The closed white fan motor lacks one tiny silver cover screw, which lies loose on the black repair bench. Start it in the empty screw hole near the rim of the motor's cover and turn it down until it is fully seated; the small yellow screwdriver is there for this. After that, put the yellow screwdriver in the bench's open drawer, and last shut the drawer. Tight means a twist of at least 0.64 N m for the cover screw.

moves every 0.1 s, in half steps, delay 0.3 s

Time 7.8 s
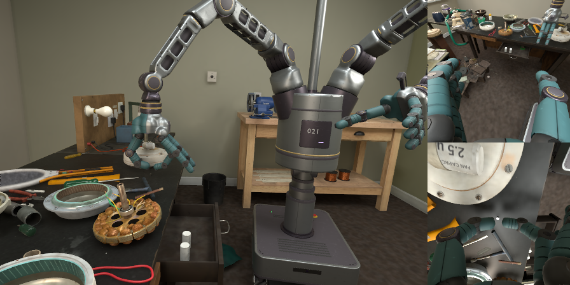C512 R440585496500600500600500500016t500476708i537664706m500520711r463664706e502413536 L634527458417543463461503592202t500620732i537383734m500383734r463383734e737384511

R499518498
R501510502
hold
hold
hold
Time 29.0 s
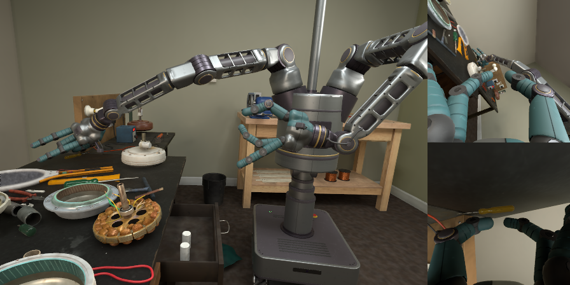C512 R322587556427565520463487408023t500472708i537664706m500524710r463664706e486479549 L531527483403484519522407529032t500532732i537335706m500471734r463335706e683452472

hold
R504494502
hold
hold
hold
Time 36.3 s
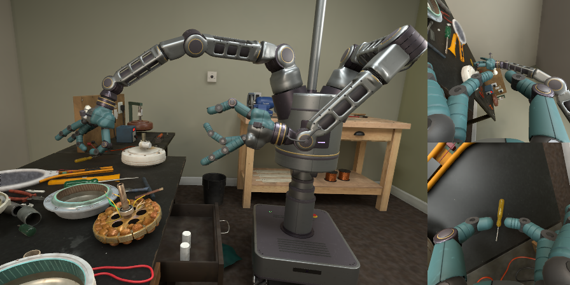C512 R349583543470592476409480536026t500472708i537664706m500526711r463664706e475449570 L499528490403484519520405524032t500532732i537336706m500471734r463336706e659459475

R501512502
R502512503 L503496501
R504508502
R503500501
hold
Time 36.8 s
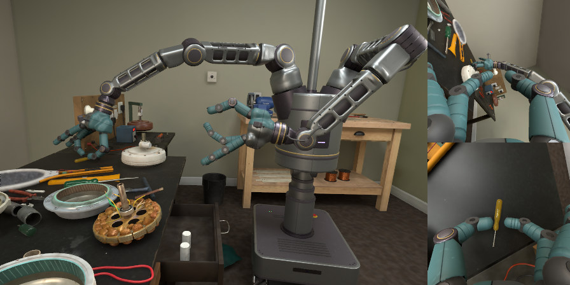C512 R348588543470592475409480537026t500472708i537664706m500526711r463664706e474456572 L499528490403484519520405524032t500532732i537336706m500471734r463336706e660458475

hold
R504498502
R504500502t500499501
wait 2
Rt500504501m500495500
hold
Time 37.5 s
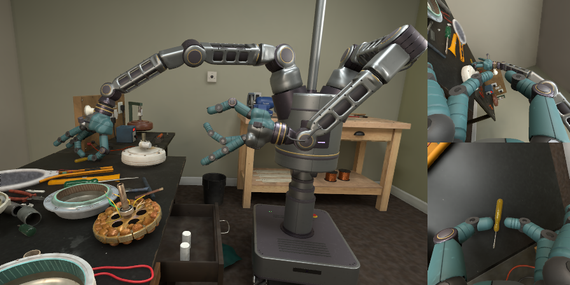C512 R347589543470592475409480537026t500472707i537664706m500526711r463664706e474457572 L499528490403484519520405524032t500532732i537336706m500471734r463336706e659458475

Rm500495500
Rt500503501m500495500
Rt500503501m500495500
Rm500495500
Rt500503500m500495500
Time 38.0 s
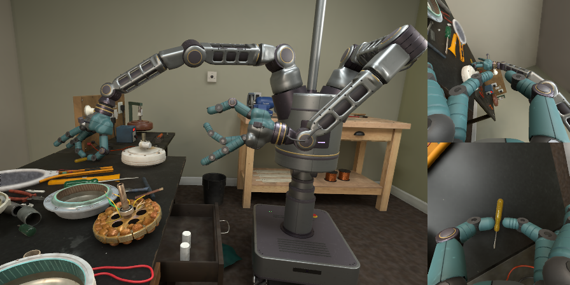C512 R348589543470592475409480537015t500477707i537664706m500520711r463664706e474457572 L499528490403484519520405524032t500532732i537336706m500471734r463336706e659458475

Rt500504500m500495500
Rm500495500
Rt500500499i500499501m500497498r500499501
Rt500502498i500493506m500493495r500493506
Rt500504497i500490508m500490493r500490508
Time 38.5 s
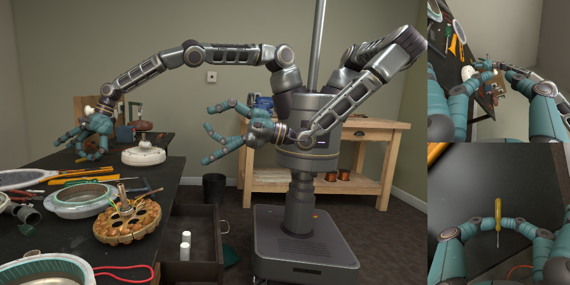C512 R348589543470592475409480537008t500480708i537664706m500516712r463664706e474457572 L499528490403484519520405524032t500532732i537336706m500471734r463336706e659458475

Rt500505497i500490508m500490494r500490508
Rt500506497i500490508m500489495r500490508
Ri500490507r500490507
Ri500489507r500489507
Ri500489507r500489507
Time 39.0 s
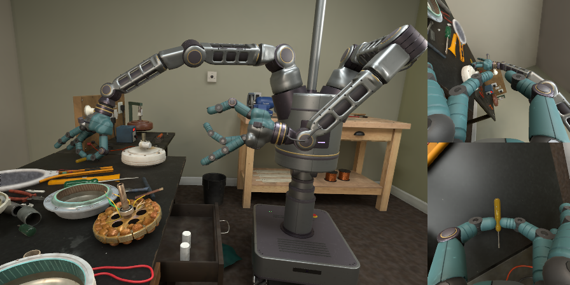C512 R347589543470592475409480537007t500479707i537653715m500515710r463653715e474457572 L499528490403484519520405524032t500532732i537336706m500471734r463336706e659458475

R504492502i500489507r500489507
R504482502i500489506r500489506
R506470499t500505497i500489506m500491495r500489506
R509462495t500503498i500489506m500495497r500489506
R512458493t500503499i500492504m500496498r500492504 L504496502
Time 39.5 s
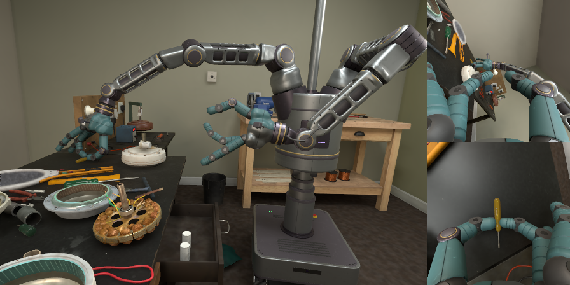C512 R347588543469592475409480537007t500479708i537635727m500514711r463635727e474456572 L499528490403484519520405524032t500532732i537336706m500471734r463336706e659458475

R512460493i500496502r500496502
R510468494i500499500r500499500e505494485
Ri500501499r500501499
Rt500503498m500495497
Rm500496497
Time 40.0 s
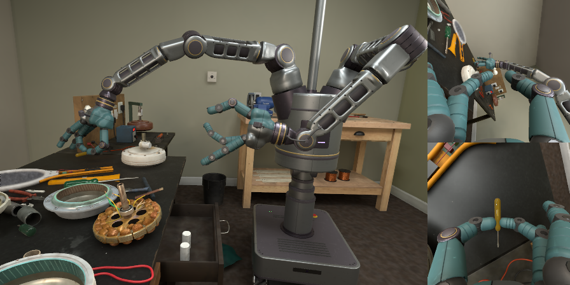C512 R349580542469592475409479537007t500479708i537626731m500514711r463626731e475446569 L499528490403484519520405524032t500532732i537336706m500471734r463336706e659459475

Ri500501500r500501500
Ri500501500r500501500
hold
R504492500
hold
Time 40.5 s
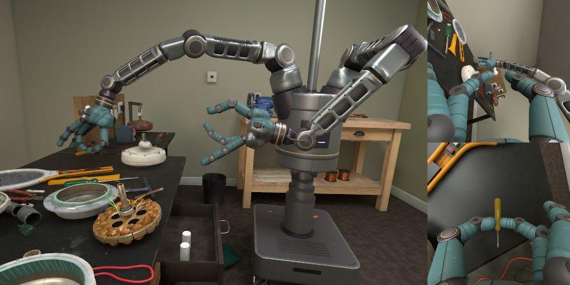C512 R349580541469592475409480537007t500479708i537628730m500514710r463628730e475446569 L499528490403484519520405524032t500532732i537336706m500471734r463336706e659458475

hold
hold
R510470497 L490496511498498501500
R518444492 L478496518498498504500e484526505
R539426484498496497500m500495498 L470494524498496504500
R564432486497490490500t500504498i500499501m500494497r500499501 L470496524498496504500
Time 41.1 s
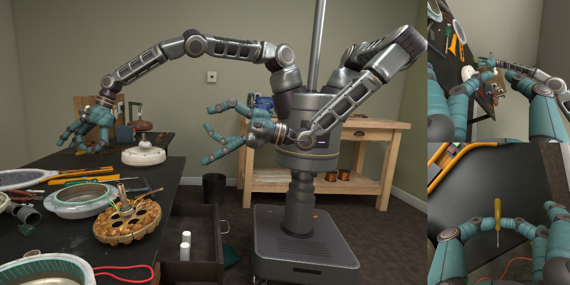C512 R350579541470592475409480537007t500479708i537628731m500514710r463628730e476444568 L499528490403484519520405524032t500532732i537336706m500471734r463336706e659459476

R580438483495484487500i500498501m500493497r500498501 L464494530496496505500
R591444486494480482500t500505497i500497501m500492496r500497501 L458496532496494505500
R598446482492478479500t500506497m500491496 L455496534496494505500
R598446482492478479500t500506496m500490495 L455496534496494505500
R598448482492478479500 L456496535496494505500
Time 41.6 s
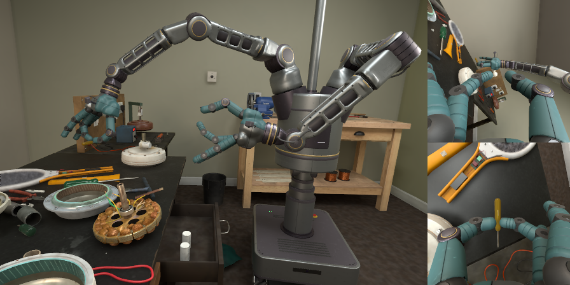C512 R366563536477592469405486528007t500479708i537626731m500514711r463626731e481421567 L489527497403480516524407528032t500532732i537336706m500471734r463336706e653466477

R598448482492478479500t500507496m500489494e509468504 L455496534496492505500
R598448482491478480500 L456498533495494503500
R597448480491478480500 L458496527497494502500
R599450483490478478500 L462496522497496502500
R598448482488478479500 L464496521498496501500
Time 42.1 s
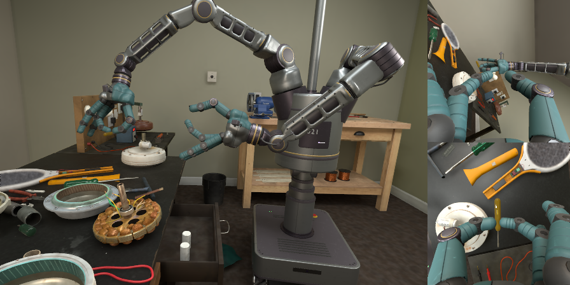C512 R392550530496592460401500510007t500479708i537625732m500514711r463625732e487403571 L476527505404476513527410533032t500532732i537336706m500471734r463336706e643473482

R598448484487480482500 L465494516498496501500
R598448482487480482500 L467496515
R598448482487478482500 L467496508
R597450480484478481500 L467496508
R589454482485480483500 L469496507
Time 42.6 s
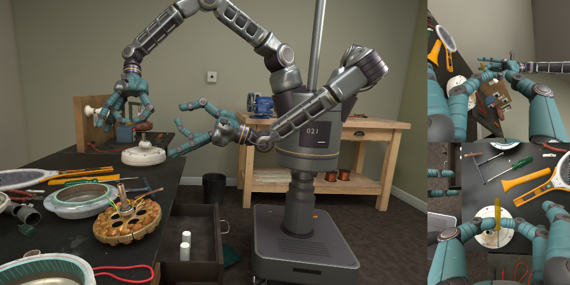C512 R415539525513587453401511494007t500479708i537625732m500514711r463625732e493391576 L467527509404474511528411536032t500532732i537336706m500471734r463336706e635478486

R581458487488482484500 L473494505
R566464489490486487500e500502496 L477494504500498500500
R549474492492488491500 L479494503
R527486495496492493500 L489498504
R511492498
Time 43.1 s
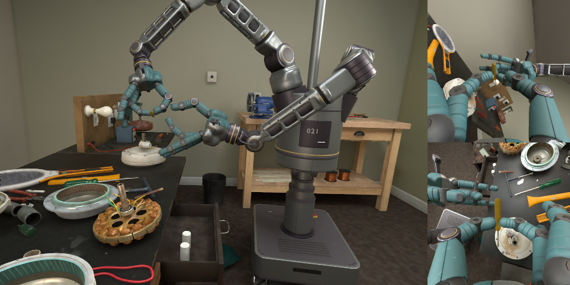C512 R439527520531579447405521475007t500479708i537625732m500514711r463625732e497383579 L458527510404474511528411536032t500532732i537336706m500471734r463336706e628479490

hold
Rt500506497i500499501m500492496r500499501
R504496502499500498500t500504498m500495498
Ri500501500r500501500
Ri500502499r500502499 L494490506
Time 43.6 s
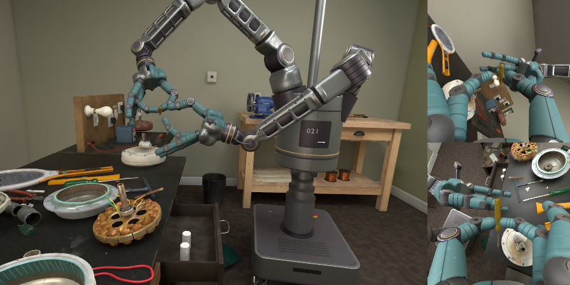C512 R443525519535577447407523471007t500479708i537625732m500514711r463625732e497384579 L456527511404474510528411536032t500532732i537336706m500471734r463336706e627480491

Ri500503498r500503498 L483482515498498501500
L473478518
L474480515
L476484507
L478486506
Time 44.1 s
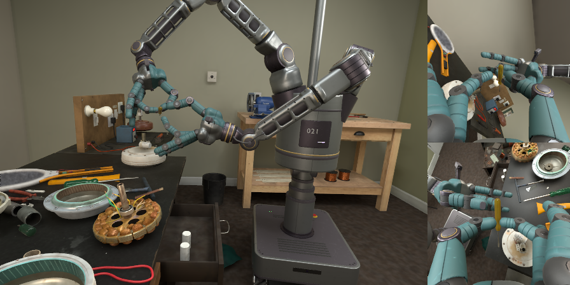C512 R443525519536577446407523471007t500479708i537626731m500515711r463626731e497384579 L453525512404474510528411537032t500532732i537336706m500471734r463336706e624479492

L481488504
hold
hold
hold
hold
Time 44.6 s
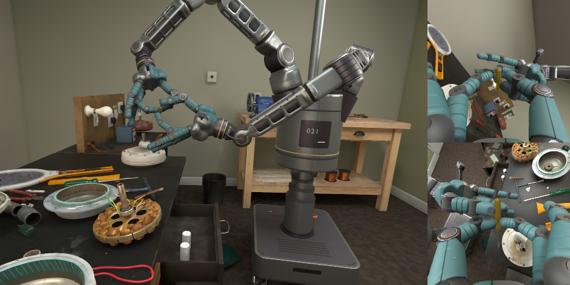C512 R443525519536577446407523472007t500479708i537627730m500515711r463627730e497384579 L447523514404474510528411537032t500532732i537336706m500471734r463336706e620479495

Lt500494500m500505500
hold
Lm500505500
Lt500494500m500505500
Lt500495500m500505500
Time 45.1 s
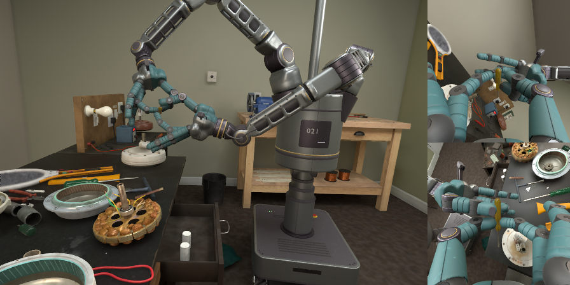C512 R443525519536577446407523471007t500479708i537627730m500515711r463627730e497384579 L447523514404474510528411537025t500528732i537336706m500474735r463336706e621479495

Lt500495500m500505500
Lt500495500m500505500
Lt500495500m500500499
Lt500498499m500503499
Lt500494497i500504503m500511496r500504503
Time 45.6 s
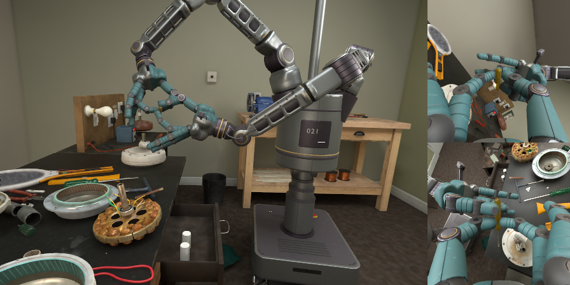C512 R443525519536576446407523471007t500479708i537627730m500515711r463627730e497384579 L447523514404474510528411537013t500521732i537336706m500480735r463336706e621479495

Lt500491495i500509508m500518493r500509508
Lt500489495i500510508m500520492r500510508
Li500510508r500510508
Lt500489496i500510508r500510508
Li500510507r500510507
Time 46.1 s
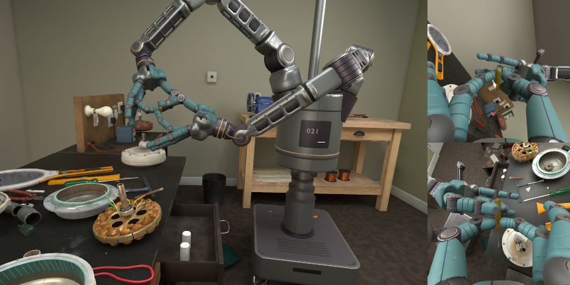C512 R443525519536576446407523471007t500479708i537627730m500514711r463627730e497384579 L447523514404474510528411537010t500519731i537345714m500481734r463345714e621479495

Li500511507r500511507
hold
Rt500502499m500497499 Li500510506r500510506
Rt500500501m500499500 Li500511506r500511506
Rt500499500m500501500
